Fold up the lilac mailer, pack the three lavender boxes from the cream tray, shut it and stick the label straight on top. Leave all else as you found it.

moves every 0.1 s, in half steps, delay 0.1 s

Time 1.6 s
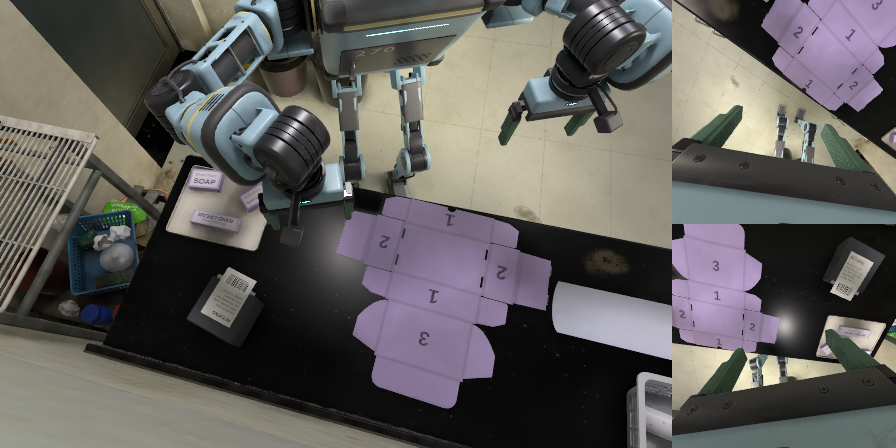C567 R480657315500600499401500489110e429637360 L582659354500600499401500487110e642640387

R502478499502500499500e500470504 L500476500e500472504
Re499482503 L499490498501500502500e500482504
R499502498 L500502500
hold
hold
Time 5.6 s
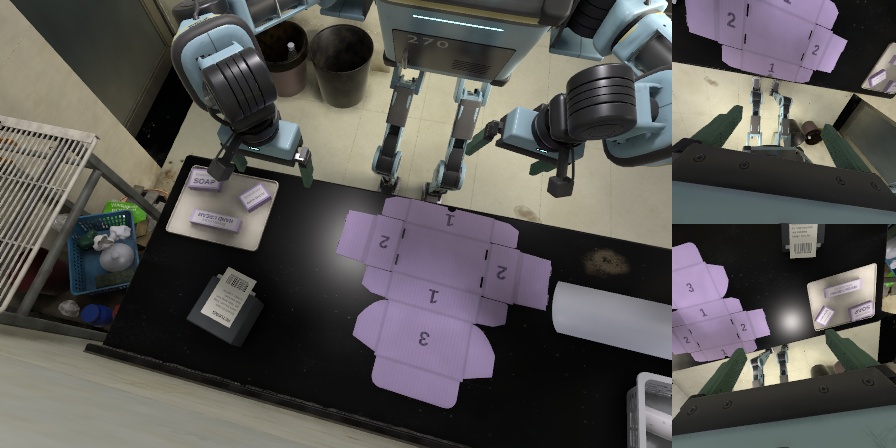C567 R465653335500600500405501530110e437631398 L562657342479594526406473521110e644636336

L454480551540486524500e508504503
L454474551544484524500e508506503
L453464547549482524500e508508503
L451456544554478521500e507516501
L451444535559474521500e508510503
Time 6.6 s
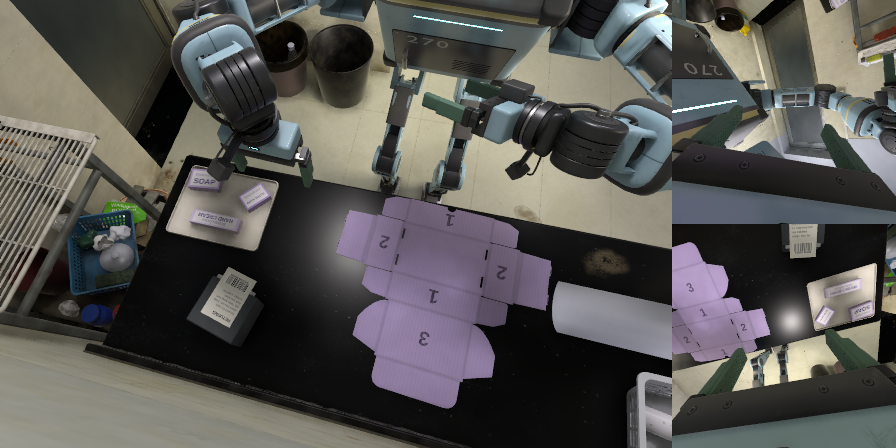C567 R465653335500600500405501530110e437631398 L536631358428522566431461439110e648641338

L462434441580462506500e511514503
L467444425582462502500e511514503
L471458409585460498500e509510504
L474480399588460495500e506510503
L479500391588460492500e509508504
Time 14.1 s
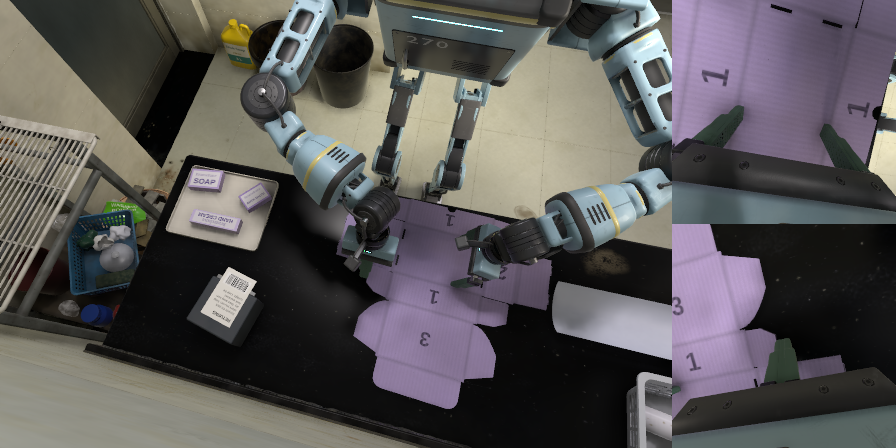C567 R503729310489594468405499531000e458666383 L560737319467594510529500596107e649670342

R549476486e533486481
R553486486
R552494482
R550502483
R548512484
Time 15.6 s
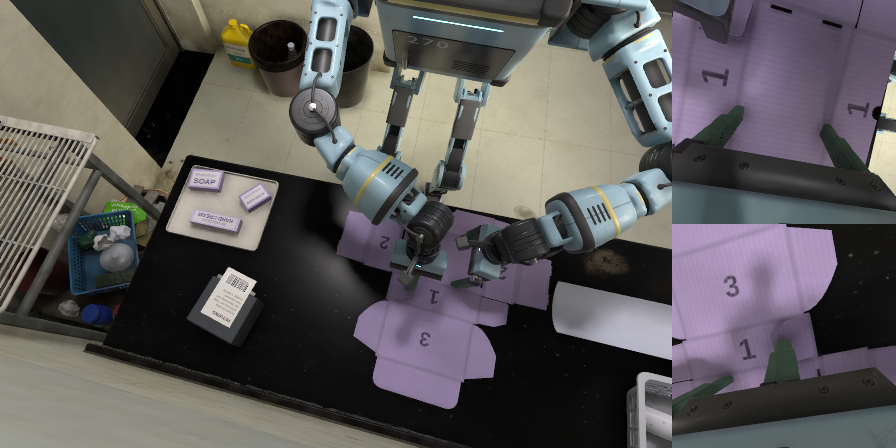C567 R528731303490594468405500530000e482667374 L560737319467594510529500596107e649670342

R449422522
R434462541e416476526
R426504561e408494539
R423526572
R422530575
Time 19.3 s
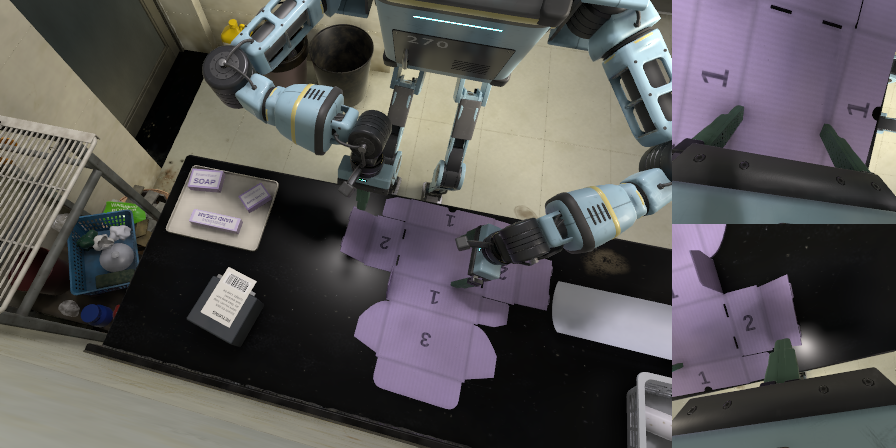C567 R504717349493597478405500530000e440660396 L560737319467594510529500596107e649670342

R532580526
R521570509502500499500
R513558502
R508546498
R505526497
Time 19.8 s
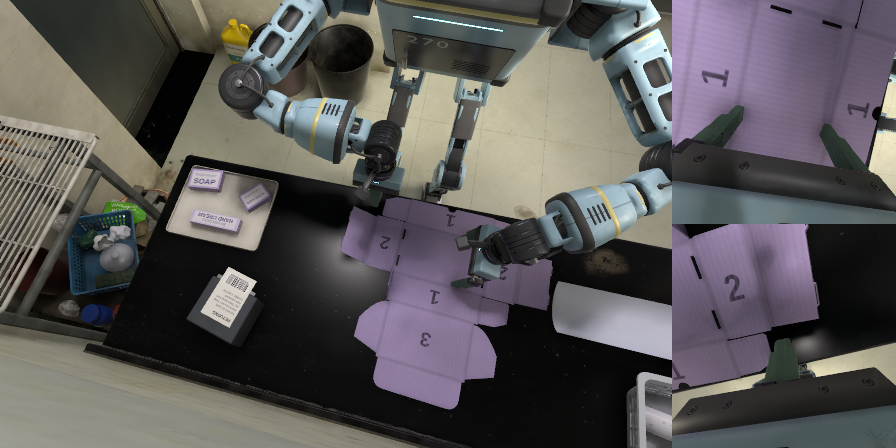C567 R512735357495599484405500530000e445671395 L560737319467594510529500596107e649670342

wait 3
R499502498
hold
R498502496
R498502496
hold
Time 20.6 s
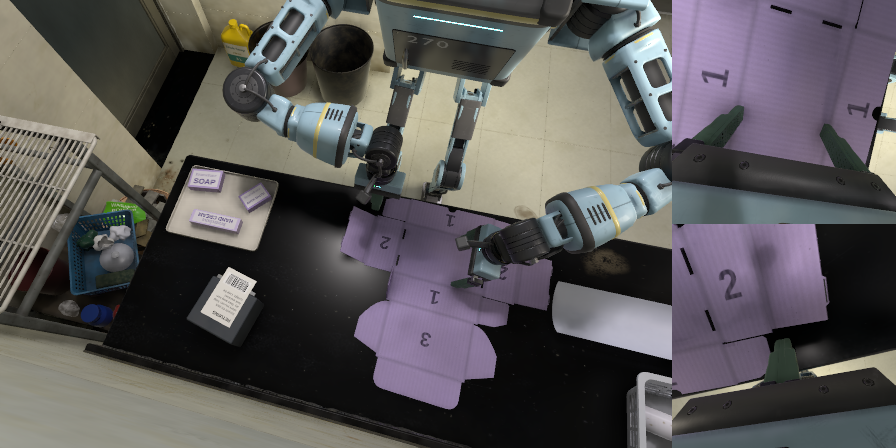C567 R512738356495599484405500530000e445673395 L560737319467594510529500596107e649670342

R499502498
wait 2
R504502495
R512502494
R519502492
R517502493
hold
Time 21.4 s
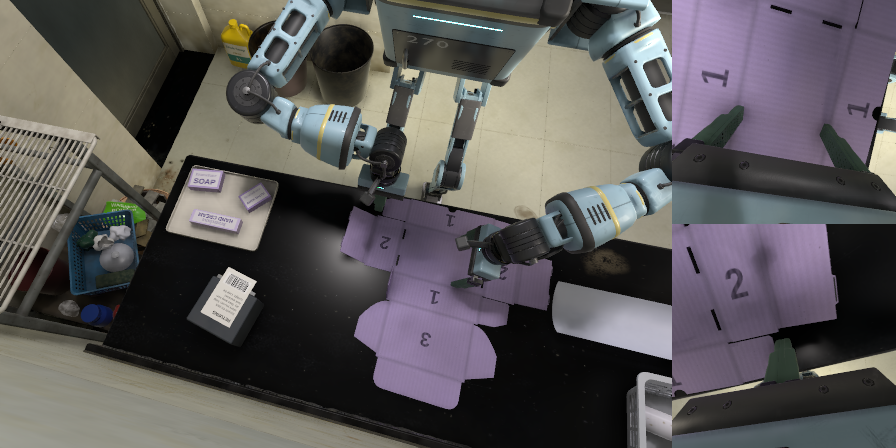C567 R515738356494599484405500530000e447673393 L560737319467594510529500596107e649670342

R505500497
R505488497
R507474496e500482491
R515460494
R522454491
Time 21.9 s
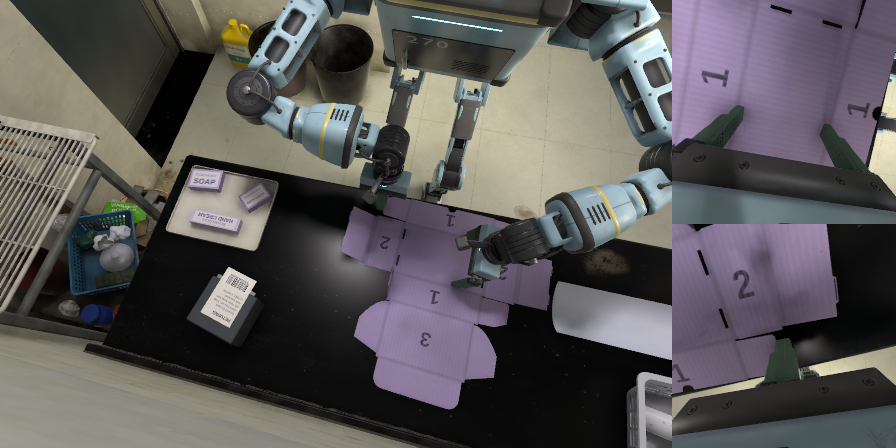C567 R516734355494599484405499531000e448672392 L560737319467594510529500596107e649670342

R532458488
R540466486
R548476484
R552486482
R552494482e544496472
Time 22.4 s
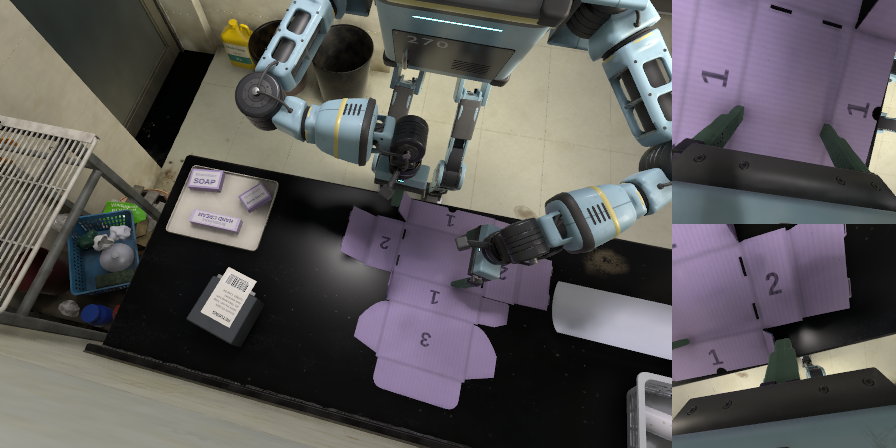C567 R525725352495599484405500530000e454668386 L560737319467594510529500596107e649670342

R550500483
R548512484
R544522486
R538532487
R532538488
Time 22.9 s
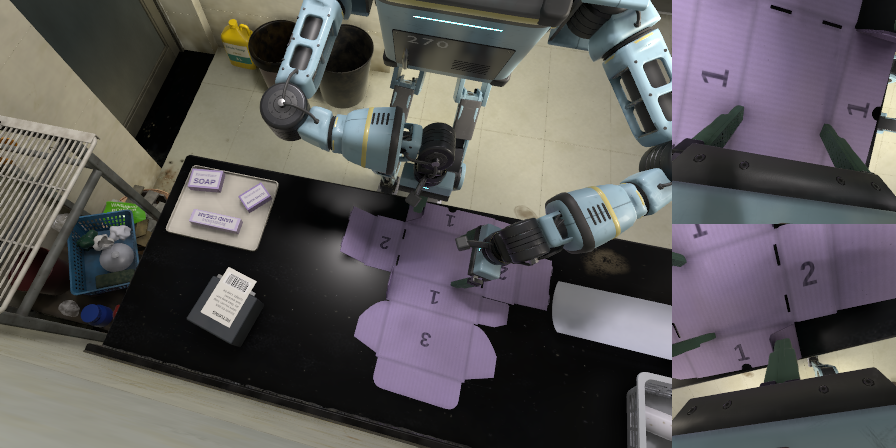C567 R538727348495599484405500530000e467669380 L560737319467594510529500596107e649670342

R524544490
R517546493
R507532496
R502504499 L503510501500500500460
R494472501e489478497 L522482491500500500460
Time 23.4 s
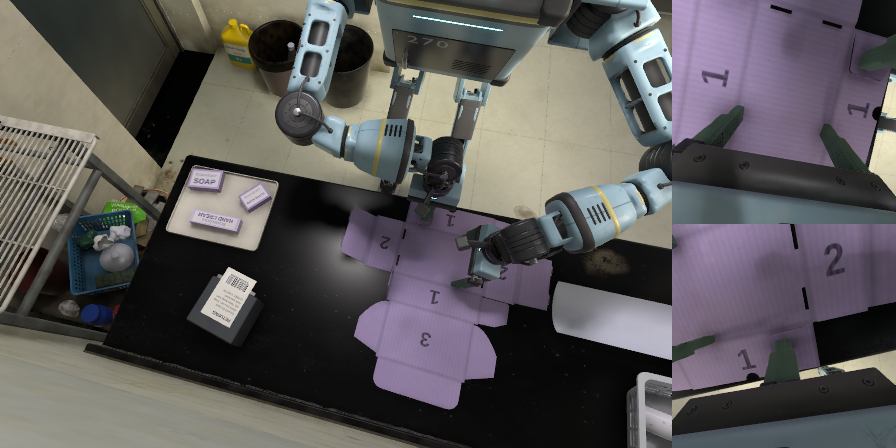C567 R542736347495598484405500530000e473675379 L560737319467594510529500596107e649670342

R483436502e477460494 L548452479500500500460
R470412500e467452497 L573438462498500501460
R465418498500492500540e464454501 L589456454500498500460
R478448484496460497540 L584472445500488500460
R494484471493426495540 L571486445500472500460
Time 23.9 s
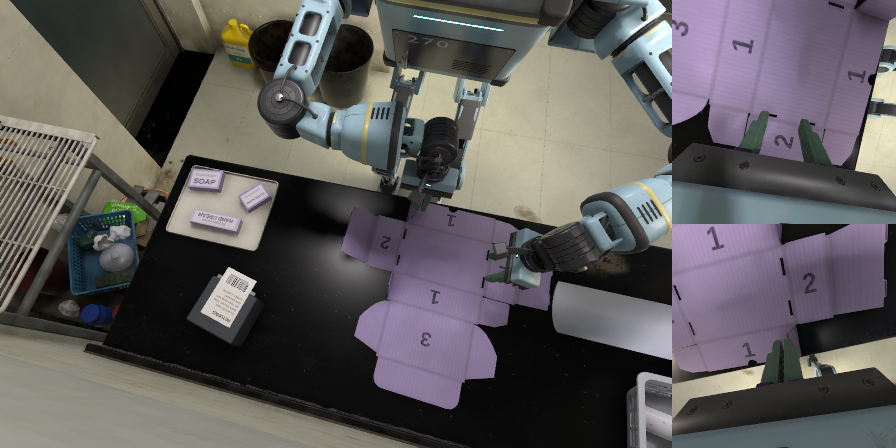C567 R537718346496598483403501524010e467665378 L577726310467594510528500596035e659663345

R505502461491410496540 L546496449500446500472
R508504455489408497540e480488506 L524506456500424500500
R509506452490410494540e487476500 L511512460500416500500
R509506452490414494540e491482500 L507514462500418500500
R508504455490416494532e500496500 L505514461500420500500
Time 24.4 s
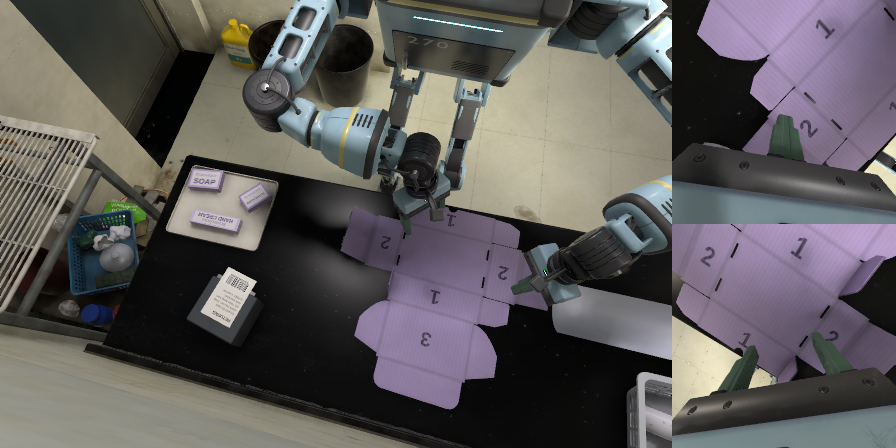C567 R538719335518596480416504446082e460660380 L586727297467594489469500595000e666662349

R507506462491418496500e506506499 L506516463500422500500
R507514467491424496500e512510496 L506514463500420500500
R507534469494442497500 L506514468502414499500
R505552475495464498500 L503516471502420499500
R502566487497484499500 L500522475500446500500
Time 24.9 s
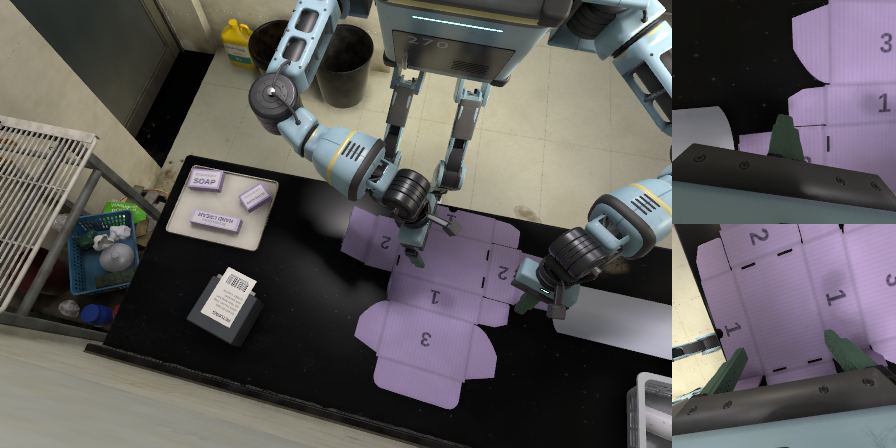C567 R540724325532594490466501406107e463662379 L588730288484594470412500547000e661665347

R501570497 L500530482500474500500e477510491
R501560502 L496536493
R500542500 L495534498498498501500
R500522500 L498522501
hold
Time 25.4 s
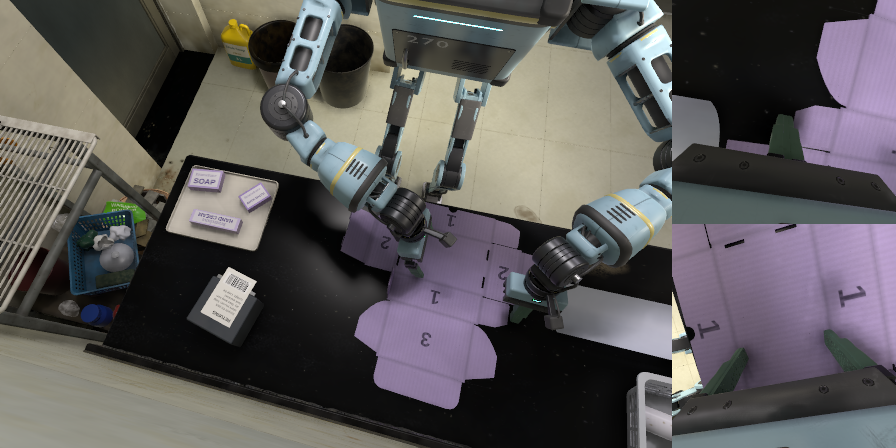C567 R540737324533594490470500405106e467670380 L587737285490594467404500529000e656669345

L498510501
hold
L496508502
L488504504
L483502507502500499500
L483502507
hold
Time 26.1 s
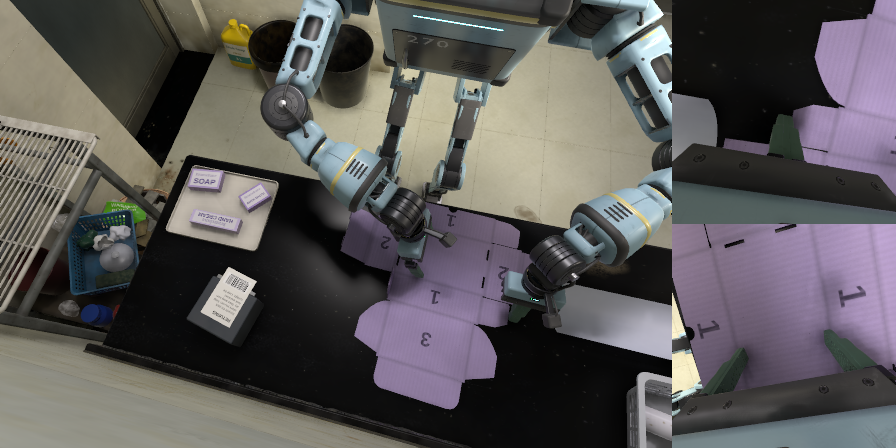C567 R540737324532594490470500405106e467670380 L586737285491594467404501529000e655669344

hold
hold
L490498503
L490486503
L487472505
L479460507
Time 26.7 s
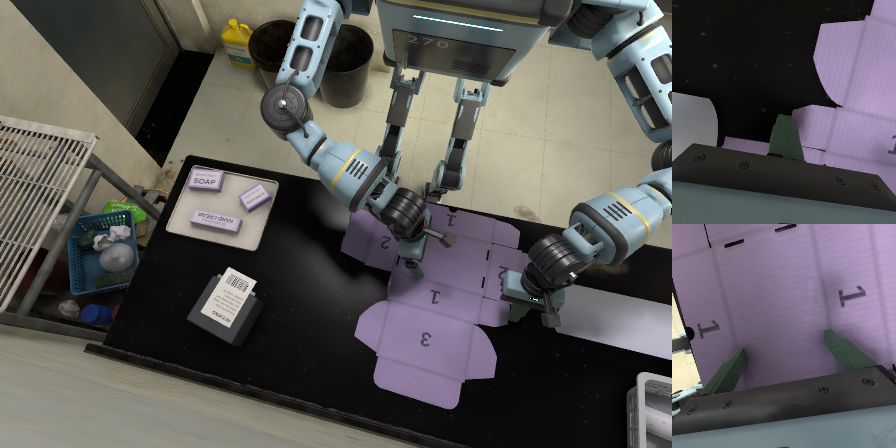C567 R540737324532594490470500405107e467670380 L586736285492594467404502528000e655669344

L472456508
L463458511502502504500
L456464514
L449476515e474490484
L445488515e467494484
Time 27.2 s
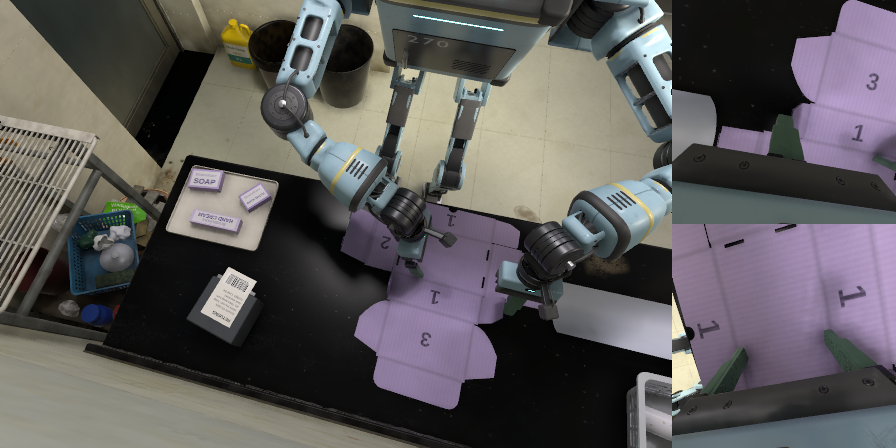C567 R540737324532594490470500405107e467670380 L579724287491594467404501528000e653665342

L445498515e463502485
L448500513
L453512513
L455520512
L460530510
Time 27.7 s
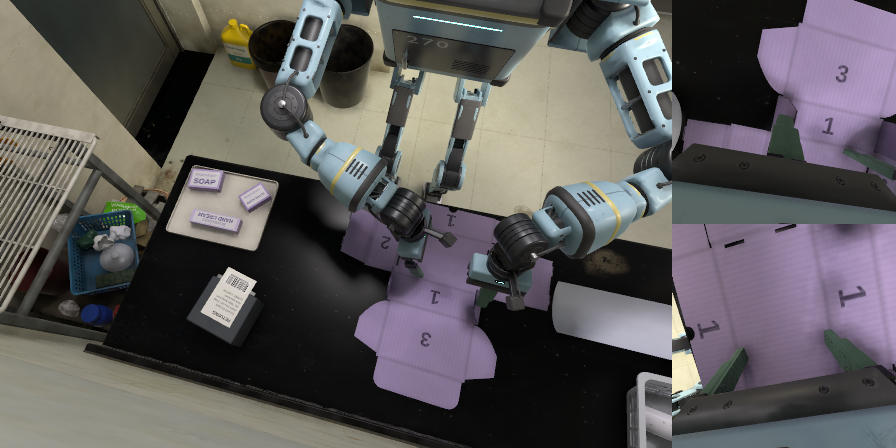C567 R540737324532594490470500405107e467671380 L565725292490594467404500529000e643666339

L466538509
L476546506
L484548504
L492532502
L500506500
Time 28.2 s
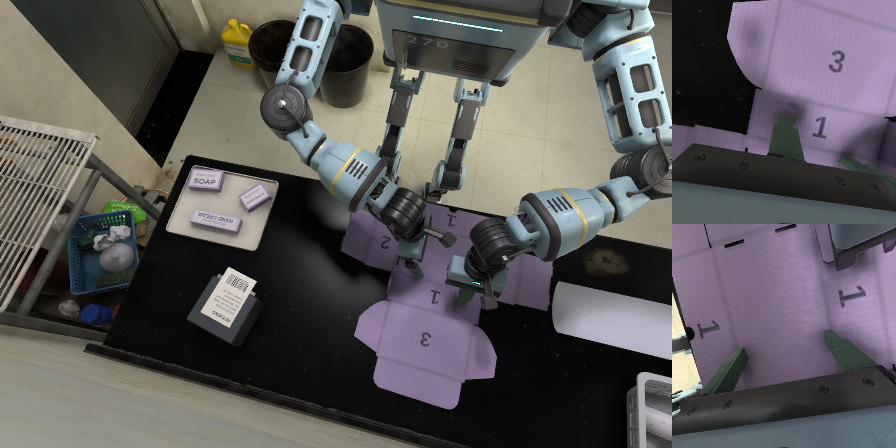C567 R540737324532594490470500405107e467671380 L558735294490594467404500529000e635672338

L507472496e509480495
L518436495e521462493
L535414493e538454496
L550422501
L564462527506500499500
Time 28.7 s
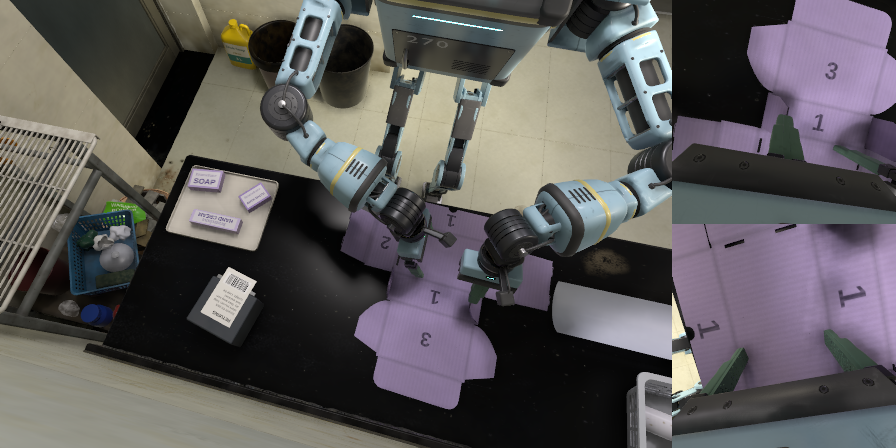C567 R540737324533594490470500405107e467671380 L563721293490594467404500529000e640666338

L572504555510500497500
L576528571512500496500
L575532574512500496500e574500538
L575532574510500497500e571498542
L574532572510500497500e571494544
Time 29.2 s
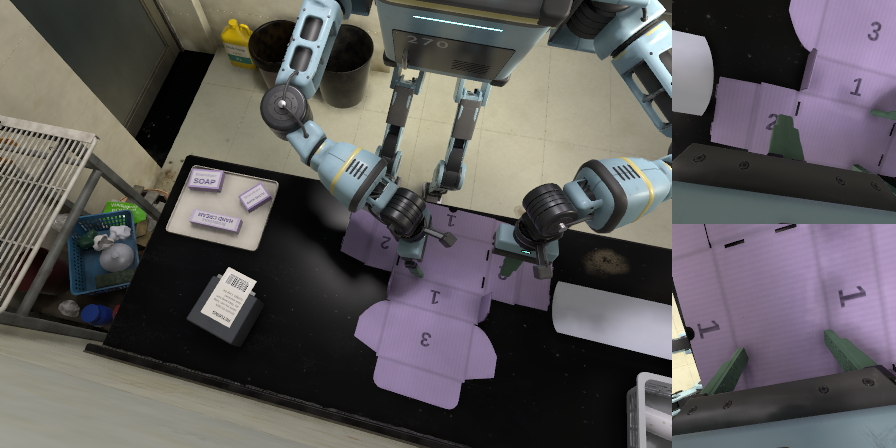C567 R540737324532594490470500405107e467671380 L583723309492596475404500529000e659664345

L575534574512500496500
L573532570512500496500
L557532558508500498500
L539532540506500499500
L516538521
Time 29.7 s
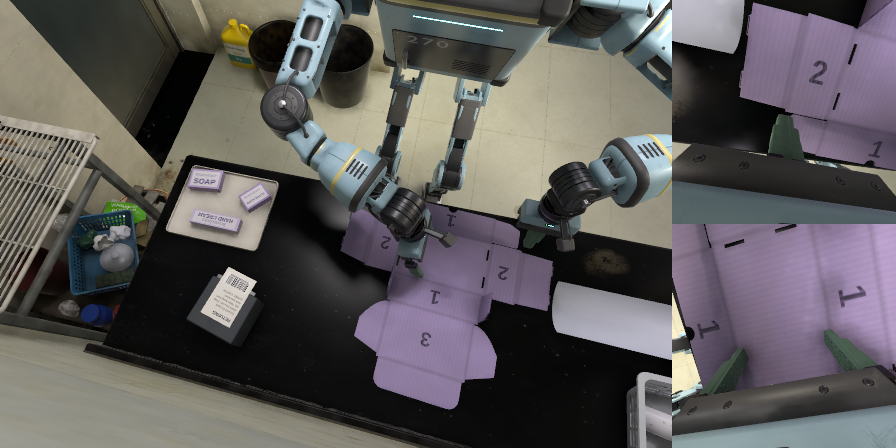C567 R540737324532594490470500405107e467671380 L601732328494598482404500529000e676662358

L502540508
L496526502
hold
hold
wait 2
L500502496
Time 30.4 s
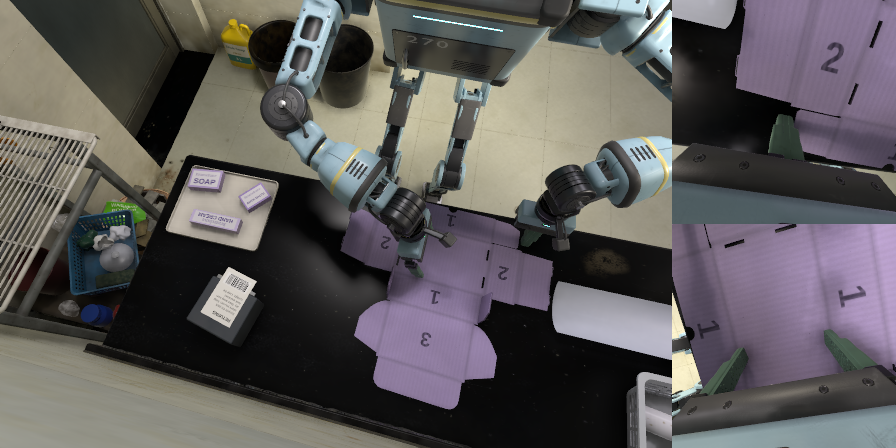C567 R540737324532594490470500405107e467671380 L602738330495598484404500529000e677665359

hold
L498502496
hold
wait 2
L488502502
L478502505
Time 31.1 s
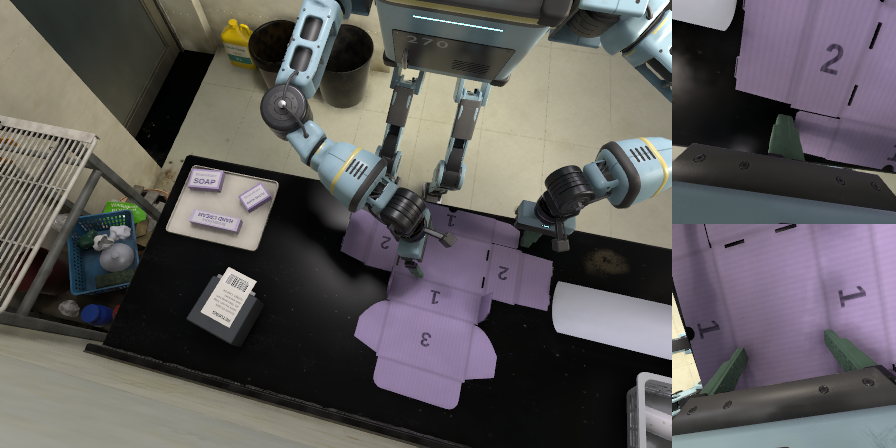C567 R540737324532594490470500405107e467671380 L602738329495598484404500529000e677665359

L482500505
L486498503
L488486502
L485472501
L479462504
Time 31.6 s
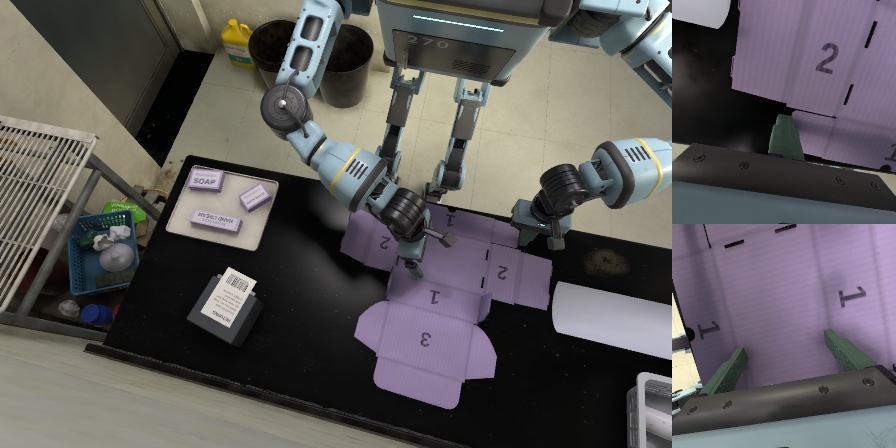C567 R540737324532594490470500405107e467670380 L600737330496599483404501529000e675666358

L471456506e490484485
L462458509
L455466510
L449478511
L448488513501500502500
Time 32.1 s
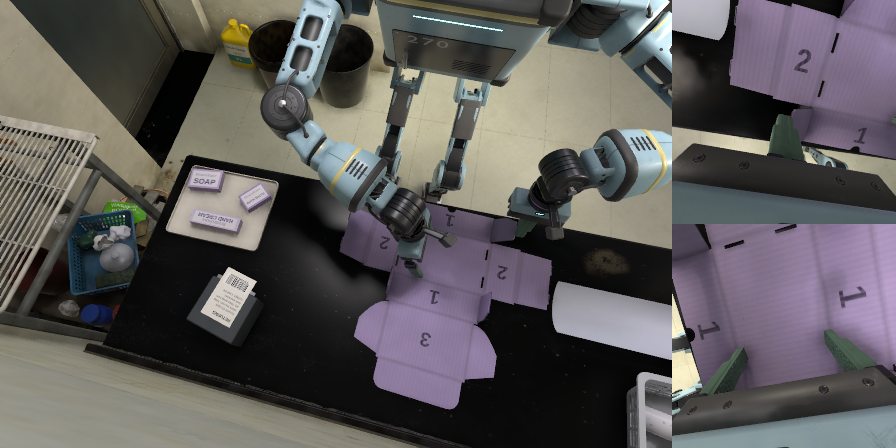C567 R540737324532594490470500405107e467671380 L593725332496598483404501529000e672663354

R501516502 L448494513
L451502514
L453514513
L455522512
L460532510
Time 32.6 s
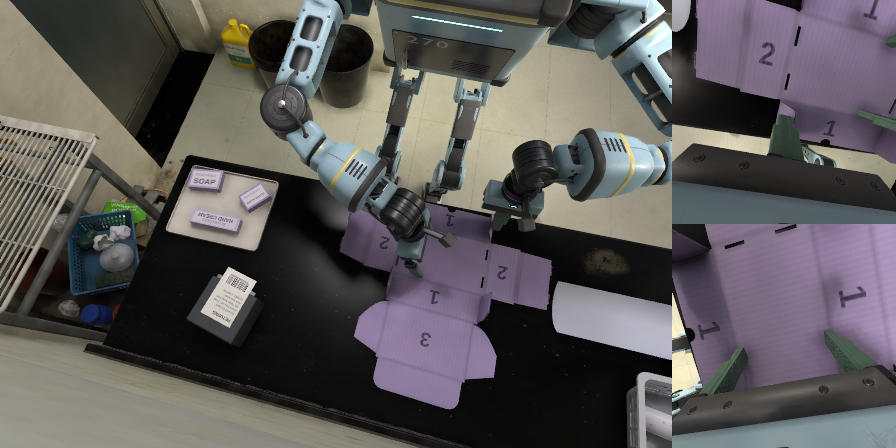C567 R540737324532594490470500405107e467671380 L580725336495598483404500529000e660667346

L468538508e463520490
L476546506e475520495
L484546504
L492530502
L499506498
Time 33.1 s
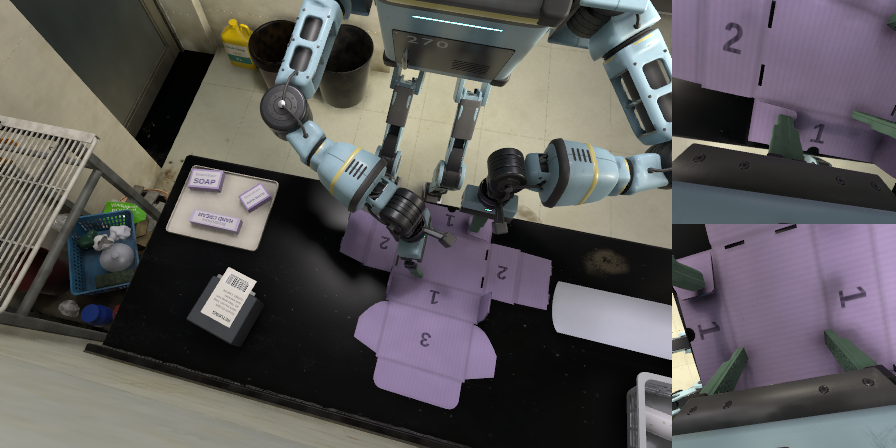C567 R540737324532594490470500405107e467671380 L572735338495598483404500529000e651673344

L505474497
L515442494
L528420492
R503512501500500500460 L537420494502506499500
R511498499500500500460 L537442506504530495500e538454507
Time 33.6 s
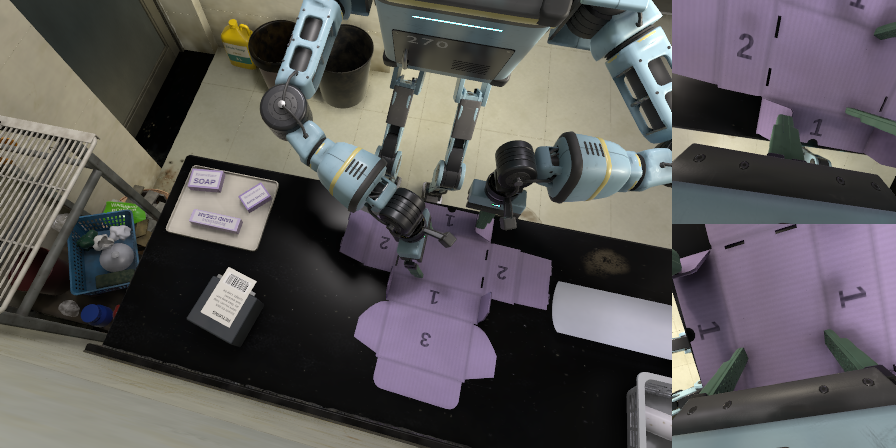C567 R540737324532594490470500405107e467671380 L575725338495598483404500529000e655669344

R526482498502498499460 L533470521507558492500
R554478495500498500472 L529488534509576491500
R572490496500500500500e556494477 L529496543511586490500
R569506498e556500482 L529500543511590490500
R550514496 L527506538510588488500
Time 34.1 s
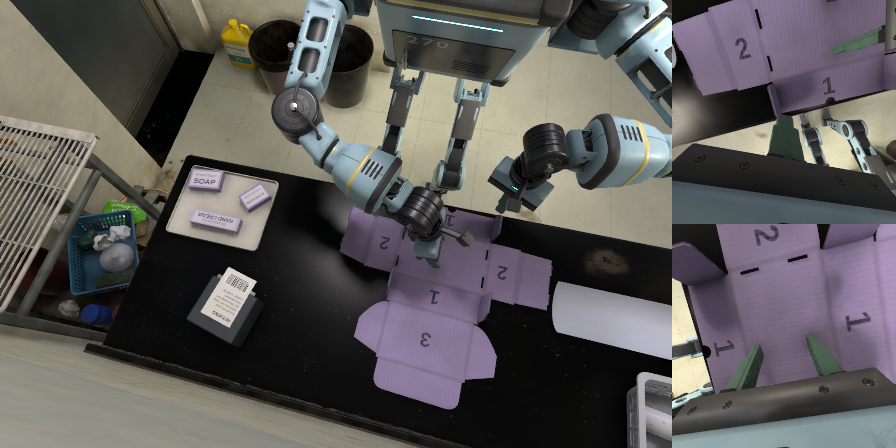C567 R550734323533594491471500404061e474669377 L584716344495600493433502574000e664660347

R526526498 L519524528506586490500
R509532500 L511544517503586494500e501508502
R500524500 L505560506503584496500e496512500
R500524500 L500564496502576499500
L499544494501548502500
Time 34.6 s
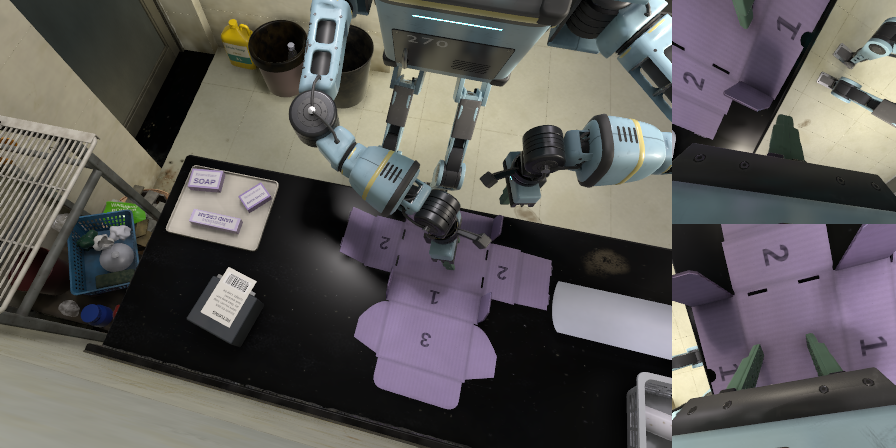C567 R557737323533594490471500404060e481671376 L588724351500600500508500600000e665661348

hold
L501502497500502500500
hold
L499500494
L495502482
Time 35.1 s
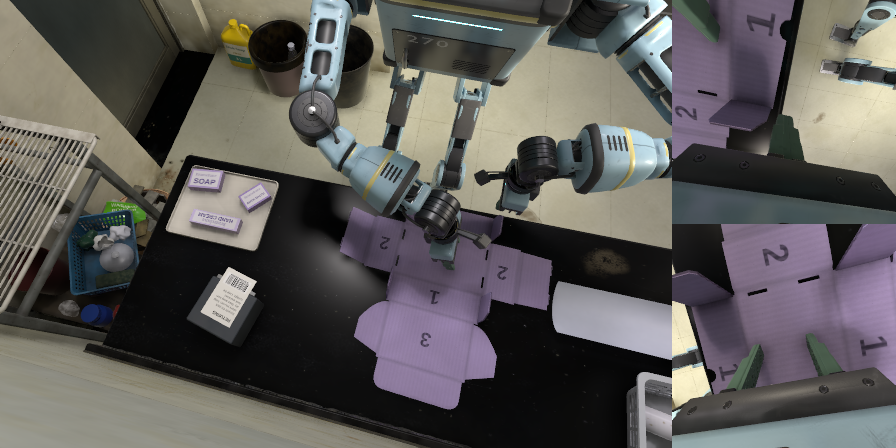C567 R557737323533594490471500404060e481671376 L588730351500600500529500596000e665663348

L491502471500498500500
L490490469
L492474472
L491470466498500501500
L489474463
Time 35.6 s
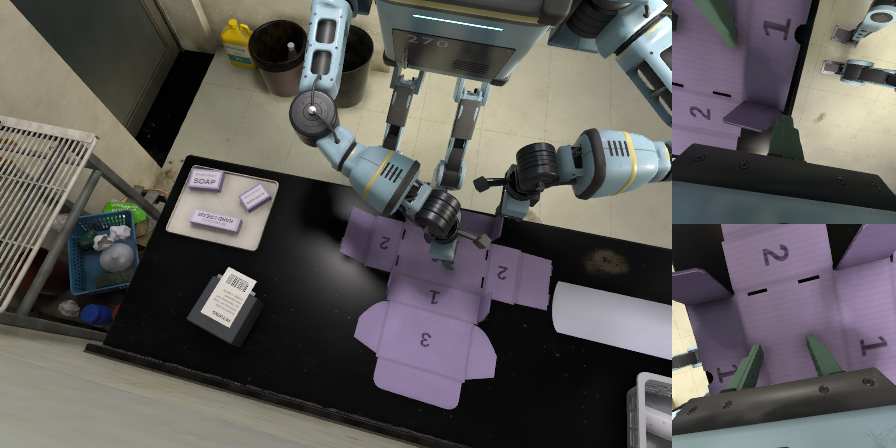C567 R557737323533594490471500404060e481671376 L586727346500600501528499596000e663662347

L488478456
L488482455
L487488453
R501524502 L488496452
L488502452
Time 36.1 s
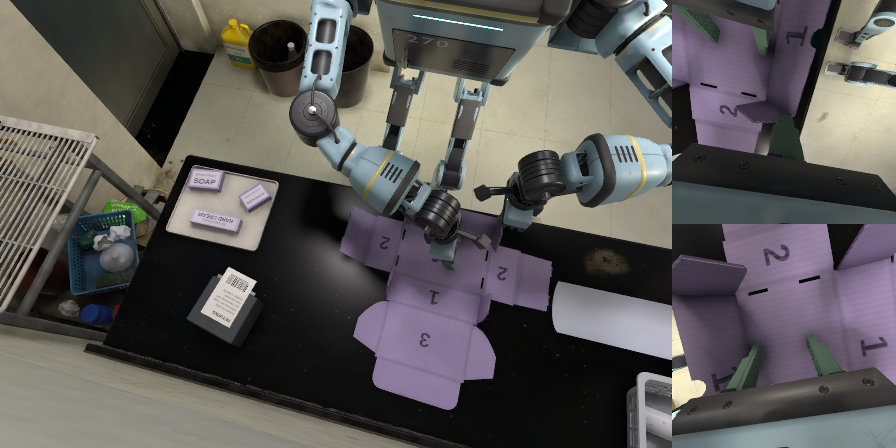C567 R557737323533594490471500404060e481671376 L584721336500600501529499596000e660659345

L489508454e481498490
L490514455e481496490
L490516460
L495512473
L500506491
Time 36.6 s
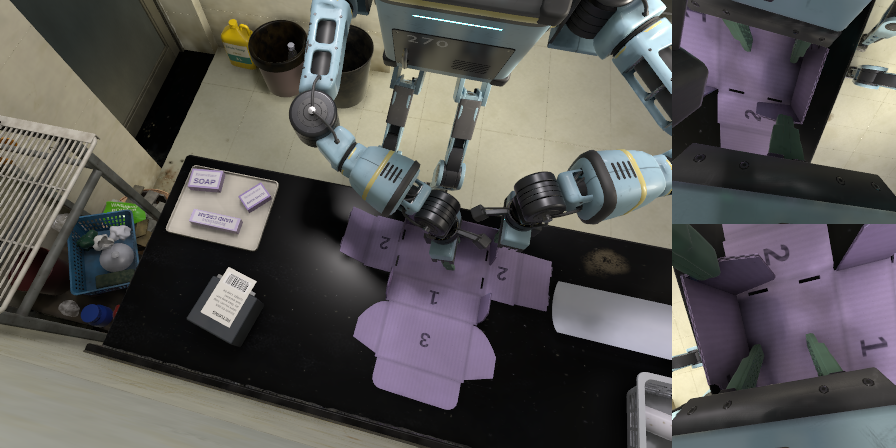C567 R557737323533594490471500404060e481671376 L580721326500600500529500596000e656658342

L508490520
L514476540
L505466522
L492464489500500500540
L477472442500496500540
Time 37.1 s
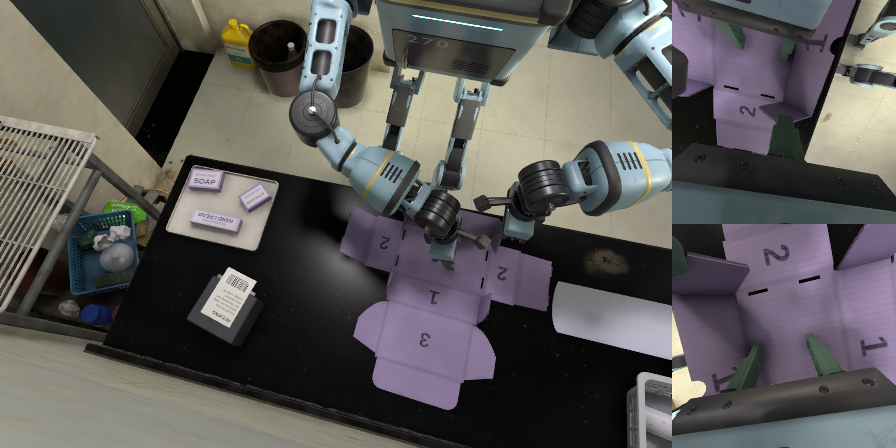C567 R557737323533594490471500404060e481671376 L582717330500600500529500596000e658657343

L467484407500492500540
L462498389500488500540e438492472
L464510388500482500540
L464514388500478500540
L467520398500480500540
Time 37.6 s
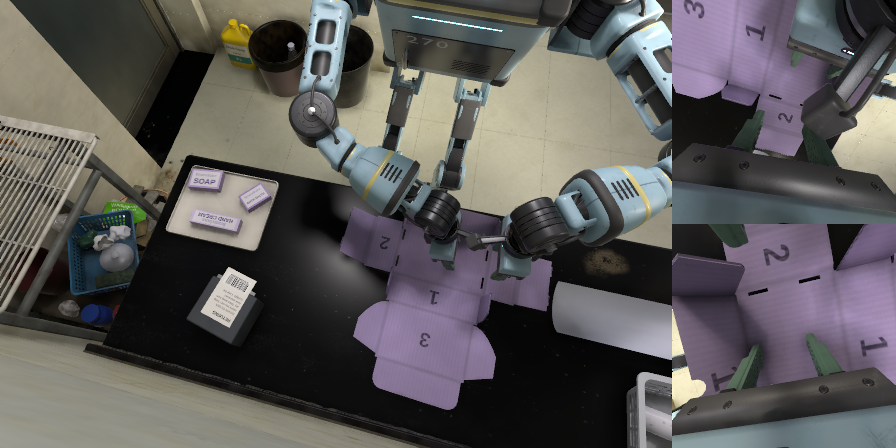C567 R557737323533594490471500404060e481671375 L573713307500600500520500598061e644655337

L478540432500488500534
L491560471
L502570495
L504568503e498524505
L501544502
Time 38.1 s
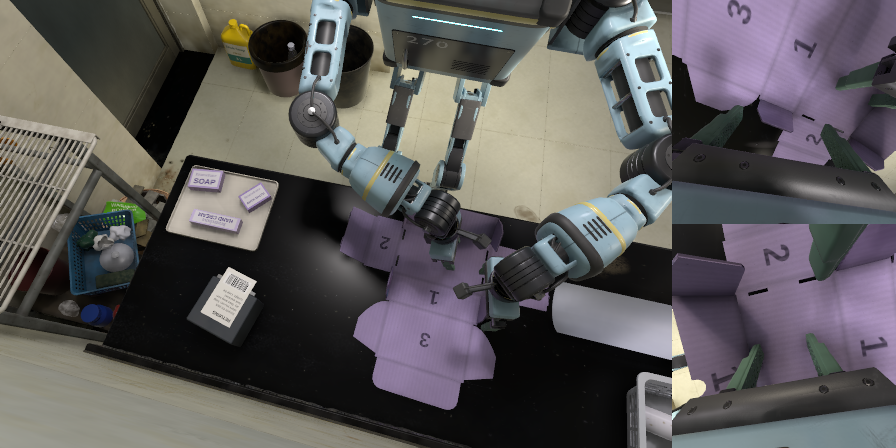C567 R557737323533594490471500404060e481671375 L568724293500600501510499599109e632661335

hold
hold
L501502497
L502502499
L505504509
